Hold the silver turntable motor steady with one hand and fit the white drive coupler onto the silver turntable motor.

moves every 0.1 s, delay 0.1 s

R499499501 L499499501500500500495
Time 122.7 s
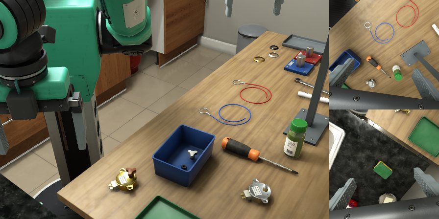C535 R454595355500600501600500509110e366554382 L555581464499600500600501509110e483532407

R507504505502507494500 L499509488500511500500
R520512511506517484495 L498525469500528500490
R528517515511524478500 L497537455500541500500e470507494
R530517515514526477497 L497540450500544500486e472506496
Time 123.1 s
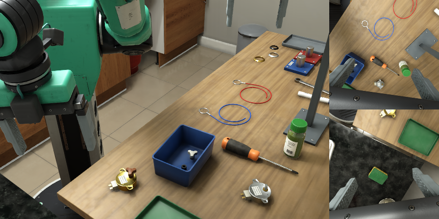C535 R459598358514599505599486493105e364557380 L555588456499600500599501484100e479533405

R531516516516525477500 L498540451499544499500e477506497
R532515518518524477500 L499540452499544499495e482507496
R531515517520523478500 L499540452499545500500e486507496
R531515517522522479495 L499540451499545500495e491507496
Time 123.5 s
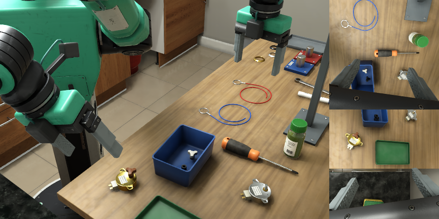C535 R473605364548586516581464454102e357568375 L555605435499600501569501428089e470535404

R530515516524521480500 L499540450499545500500e495507495
R530514516526519480500 L499540450499544499495e498508494
R529513516528517480500 L499540451499544499500e502509493
R529513516529515481495 L499540451499544500495e506510492
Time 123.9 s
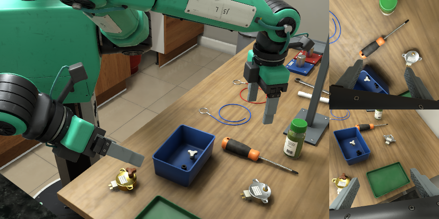C535 R485612370575562525553468421097e353584372 L555622414499600501512501401079e467538402

R528513516531513482500 L499540451499545500500
R528513516531511482500 L499540451499545500500
R520509511524507486500 L499529463499533499500
R509503506511503493500 L499513482499516499500
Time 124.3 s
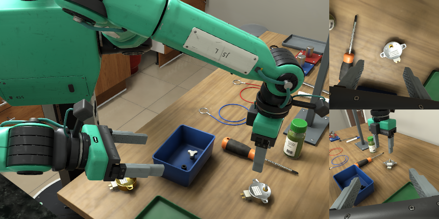C535 R497617376591529530532496405092e355607371 L555639393499600501450500413074e471543398

hold
R498498503
R499500501500500500500
R499500500
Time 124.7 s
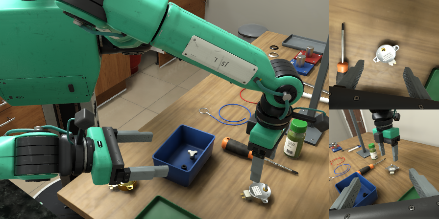C535 R498617377592524530531500405092e356614372 L555641391500600500444500417074e471544397

hold
L500498501
hold
hold
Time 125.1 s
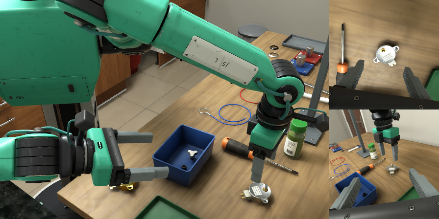C535 R499618377592524530531500405092e356614372 L555641391500600500444500417074e471544397

R499499501
hold
L499503501
L499519498500499500500
L499534497
L499537497
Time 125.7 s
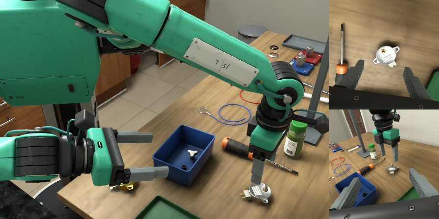C535 R498618377592524530531500405092e356614372 L555644391500600500445500417074e472546396

L499530499499499500500e512514492
L499522501
L499515502
L499508502
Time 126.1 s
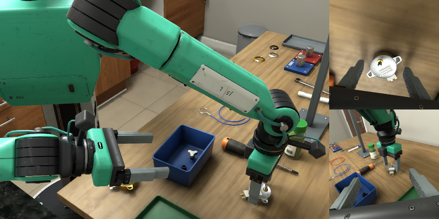C535 R499618377592524530531500405092e356614372 L555657389500600500446500416074e477552393

hold
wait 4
L499498501
L498498501
hold
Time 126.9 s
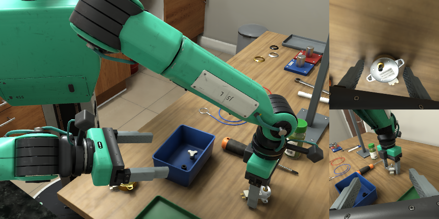C535 R499618377592524530531500405092e356614372 L555660390500600500446500416074e478553392

hold
L499498501500500500468
hold
hold
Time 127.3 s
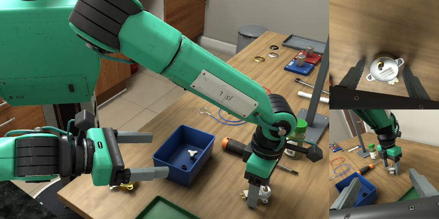C535 R499618377592524530531500405092e356614372 L555659390500600500446500416062e477553392

hold
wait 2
L496496499500500500490
L492494496
L483494491
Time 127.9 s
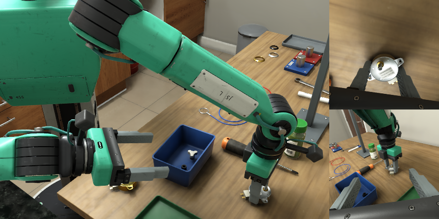C535 R499618377592524530531500405092e356614372 L555659389500600500446500416048e477553392

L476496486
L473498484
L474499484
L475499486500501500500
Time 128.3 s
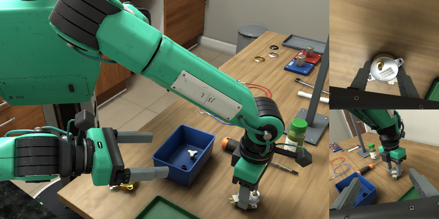C535 R498618377592524530531500405092e356614372 L547658384500600500446500416048e468553393

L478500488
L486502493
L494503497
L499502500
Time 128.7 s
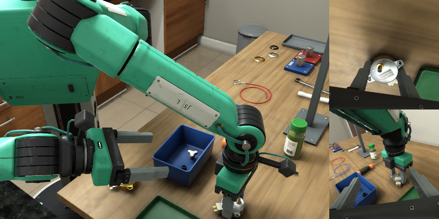C535 R498618377592524530531500405092e356614372 L538658379500600500445500417048e460554393

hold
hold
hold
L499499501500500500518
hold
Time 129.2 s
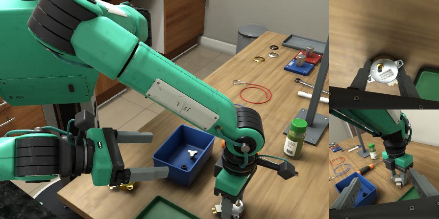C535 R498618377592524530531500405092e356614372 L538659378500600500445500417048e460555393

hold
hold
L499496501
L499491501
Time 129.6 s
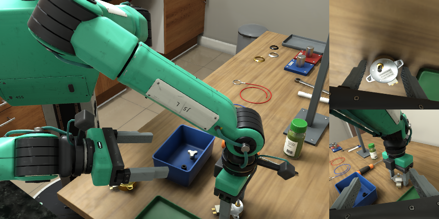C535 R498618377592524530531500405092e356614372 L538659378500600500445500417066e460555393

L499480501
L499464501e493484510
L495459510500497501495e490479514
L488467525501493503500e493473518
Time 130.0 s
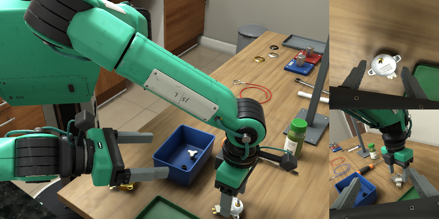C535 R499618377592524530531500405092e356614372 L538652378500600500445500417066e458551396

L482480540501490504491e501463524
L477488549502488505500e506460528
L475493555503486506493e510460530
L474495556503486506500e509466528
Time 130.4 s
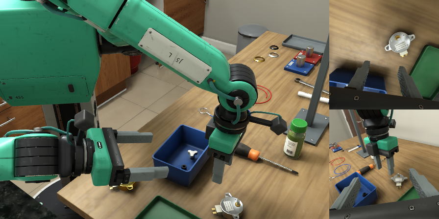C535 R498618377592524530531500405092e356614372 L531642393495600501456498410053e457536406

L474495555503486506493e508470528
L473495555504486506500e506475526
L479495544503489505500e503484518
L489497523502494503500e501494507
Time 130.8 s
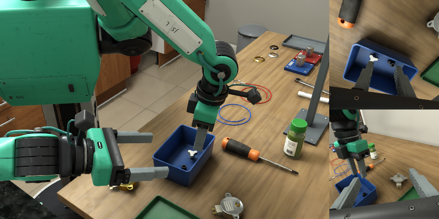C535 R498618377592524530531500405092e356614372 L520640415486599503475499403039e460522419

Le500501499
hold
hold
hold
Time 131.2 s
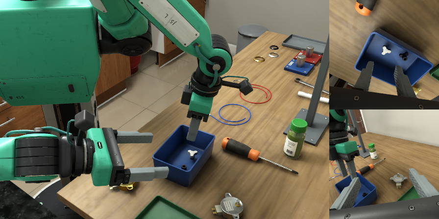C535 R498618377592524530531500405092e356614372 L518640420483598504480500402039e461520421

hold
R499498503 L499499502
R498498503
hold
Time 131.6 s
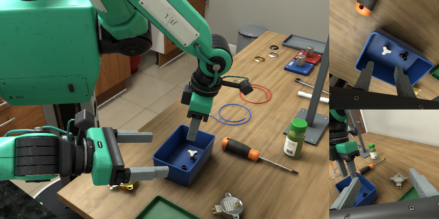C535 R498618377592524530531500405092e356614372 L518640421483598504480500402039e461520421

L500500501
hold
hold
L499517499
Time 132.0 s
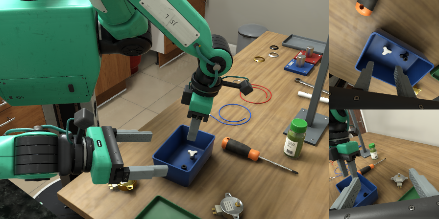C535 R498617378592524530531500405092e356613372 L518640421483598504480500402039e461520421

L499534497499499499500
L499538498
L500531500
L499523502
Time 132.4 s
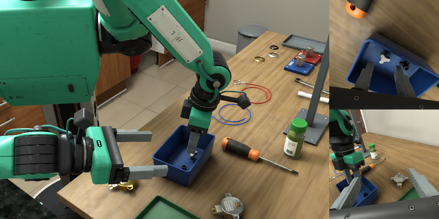C535 R498617378592524530531500405092e356613372 L518651420483599503481500402039e468524414

L499516502
L499508501
hold
hold
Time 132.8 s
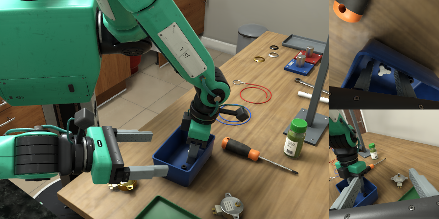C535 R498617378592524530531500405092e356613372 L518659420483599503481500402039e475528410

hold
hold
hold
L500499500
hold
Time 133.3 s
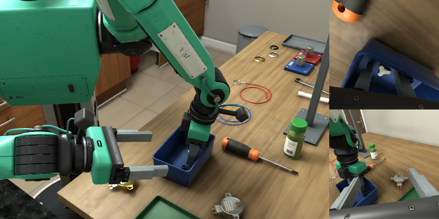C535 R498617378592524530531500405092e356613372 L518659420483599503481500402039e475528410

hold
hold
L499499501500500500473
hold
hold
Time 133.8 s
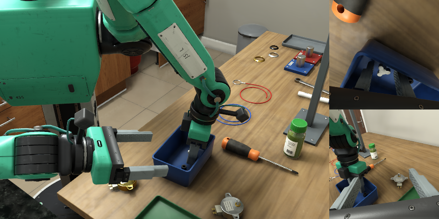C535 R498617378592524530531500405092e356613372 L518659419483599503481500402027e475528410

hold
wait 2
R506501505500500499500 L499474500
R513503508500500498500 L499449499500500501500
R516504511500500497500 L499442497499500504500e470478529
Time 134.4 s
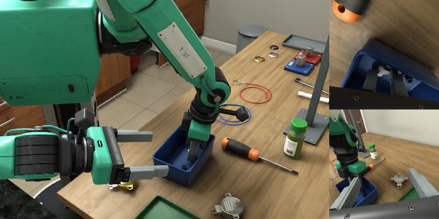C535 R499618378592524530531500405092e357614372 L518655419483599503481500402021e472526412

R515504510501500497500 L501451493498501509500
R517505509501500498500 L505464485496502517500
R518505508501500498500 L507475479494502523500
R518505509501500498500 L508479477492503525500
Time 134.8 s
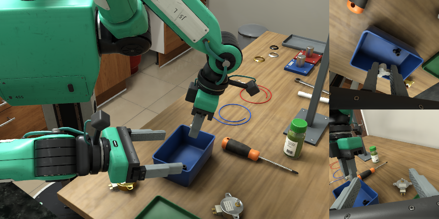C535 R506620382593520531531500405092e363618373 L518635416471596500480494402022e468518422

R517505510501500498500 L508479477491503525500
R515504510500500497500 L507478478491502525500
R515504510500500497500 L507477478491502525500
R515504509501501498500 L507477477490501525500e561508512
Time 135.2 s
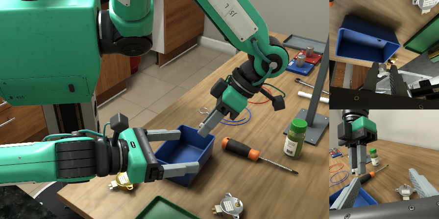C535 R514622385594517531532500405092e370622375 L522626406439579492482476405022e492516426

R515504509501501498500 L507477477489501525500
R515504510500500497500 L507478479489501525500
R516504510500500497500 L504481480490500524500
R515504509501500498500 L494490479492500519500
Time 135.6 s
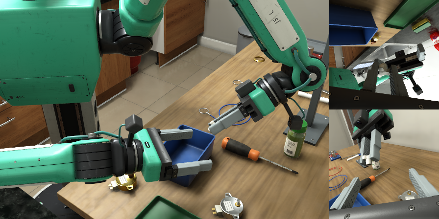C535 R521624389594513531531500405092e376626378 L526617397415551484492457410022e515520431

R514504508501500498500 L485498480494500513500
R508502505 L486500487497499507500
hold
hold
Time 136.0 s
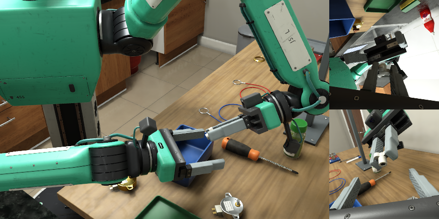C535 R527627392594511531531500405092e382630380 L523615388407531480501449414021e525525431

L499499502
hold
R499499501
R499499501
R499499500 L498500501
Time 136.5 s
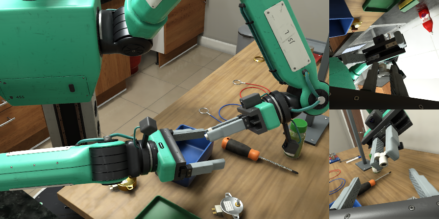C535 R527626392595511531531500405092e382629380 L523615388407530480502449414022e525525431

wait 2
R498499501
hold
R499501498499501503500 L502503499501501495500
R501504492498503508500 L508511496504502485500
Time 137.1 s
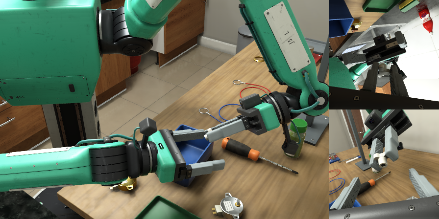C535 R527627391595511531531500405092e382630381 L523616388407530480502449414022e525525431

R502506487497504512500 L513518494506502478500
R502507485497505513500 L514520493507502475500e462503471
R501508486497505513500 L515520493507502475500e455508465
R501508486497505514500 L515519493507502474500e449514461
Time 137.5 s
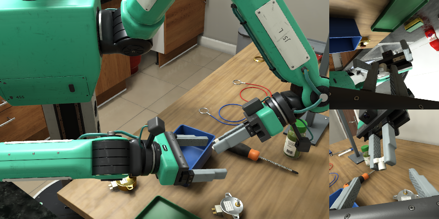C535 R528630387593525526526501403092e383615377 L528622386418555485487457411022e514525423

R500508486497505514500 L516519493506502475500e451518463
R500509488496505514500e515456504 L516518493506502475500e457518470
R500513490497505512500 L517518494507502475500e462517477
R501517490498504508500 L517517494507502475500
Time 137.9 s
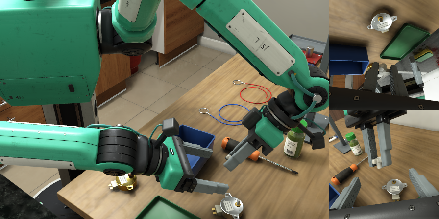C535 R528634381588544518519501402092e388597377 L535631383442581494472474408022e494531409

R500524493499502504500 L517517494506502475500
R499530495 L517517493506502474500
R499525500 L513512495505501480500
R499513502 L506505498502501490500
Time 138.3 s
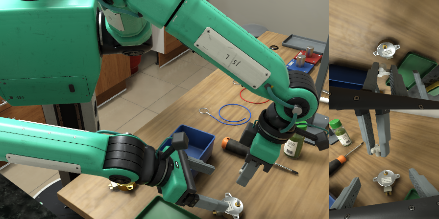C535 R529644377585551514516501401092e391597378 L543638380475597504464494407022e479538402

L502500501500500497500
hold
hold
hold
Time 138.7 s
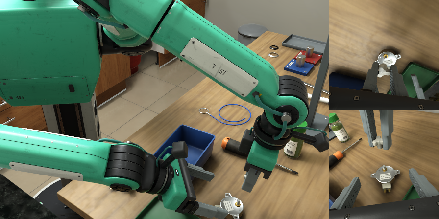C535 R529647377585551514516500401092e392599378 L545640379484598506463500407022e475541400

hold
R498498500
L498498502
hold
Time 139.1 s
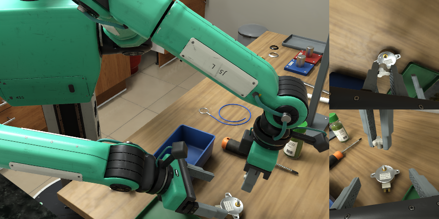C535 R529647377585551514516500401092e391599378 L544640379484598506463500407022e475541400

hold
hold
R508512503499501501500 L493507500
R516524505 L488515500500501500500
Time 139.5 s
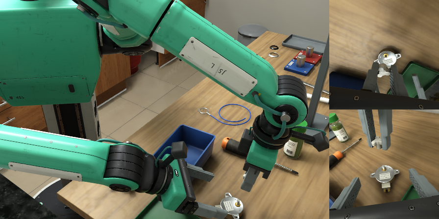C535 R529647377585551514516500401092e391599378 L544640379484598506463500407022e474540400

R519525506 L489517501
R517517504500501500500 L493513501
R513510503 L496509501
R509506503 L498507501
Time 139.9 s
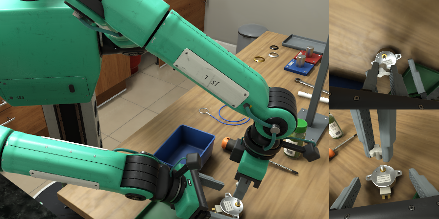C535 R536656378585552513515500401092e399606382 L541646379484598506462500407022e473543398

R504502502 L499504501
hold
hold
L499499501
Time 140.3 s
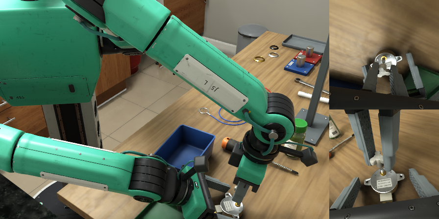C535 R539658379585552512514500401092e402608384 L540648379484598506462500407022e473544398

hold
R499499501
hold
R500499502 L500499501
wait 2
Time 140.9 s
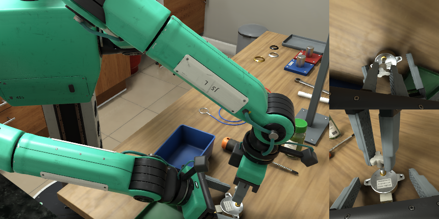C535 R539658379585552512514500401092e402608384 L541649379484598506462500407022e474544397

hold
R498498501500500500473
hold
R499499501
hold
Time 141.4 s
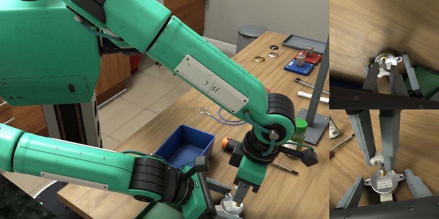C535 R539658379584552512514500401073e402608384 L541649379484598506462500407022e474544397

hold
R499499501
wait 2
L499499501
L499501501500500499500
L498503501
L498503500500500499500
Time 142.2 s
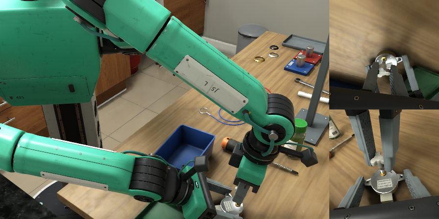C535 R539658379584552512514500401073e403608384 L541649379484599506462500407022e474544397

L499503500
L499503501e503501499
L499503501
L499502501
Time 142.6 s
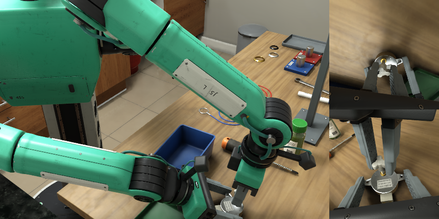C535 R539658379584552512514500401073e403608384 L540651379485599506462500407022e474545397

L499502501
L499503501
L499503501
hold
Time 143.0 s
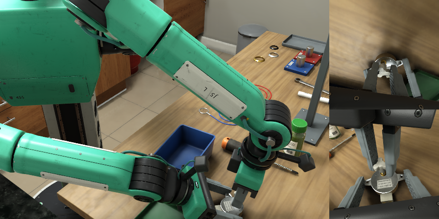C535 R539658379584552512514500401073e403608384 L541652379485599506462500407022e474546397

hold
L499502501
L499504501
L499506501
L499507501
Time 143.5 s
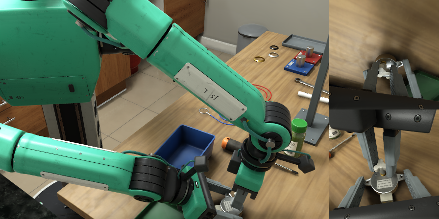C535 R539658379584552512514500401073e403608384 L541653379485599506462500407022e475546396

L499508501
L499509501
L499508501
hold
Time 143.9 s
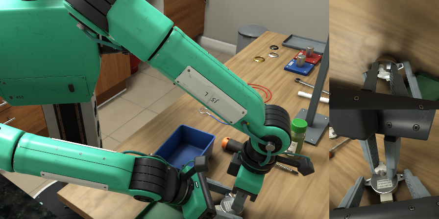C535 R539658379585552512514500401073e403608384 L541655379485599506462500407022e475547396

hold
L499504501
L499501501
L499498501
L499496501
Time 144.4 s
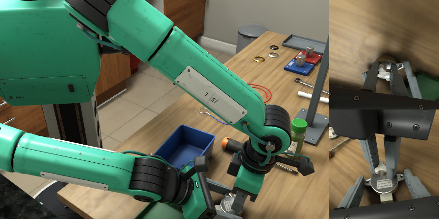C535 R539658379585552512514500401073e403608384 L541655379485599506462500407022e475547396

R499499501499500500500
hold
L498496502
hold
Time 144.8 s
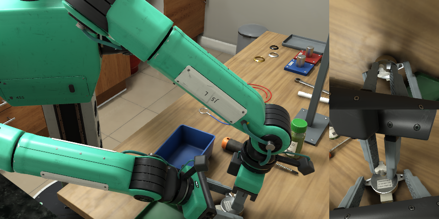C535 R539658379585552512514500401073e402608384 L541654379485599506462500407022e475547396

hold
L499499501
R499500500500500500512 L499500501500500500510
R499500501 L499500501
R499499501
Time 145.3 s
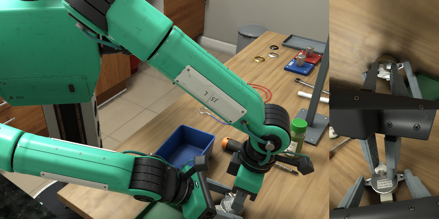C535 R539658379585552512515500401084e402608384 L541655379485599506462500407031e475547396

hold
R498498501 L499498501
R492495500 L499491501
R485489499 L499482501500500500503
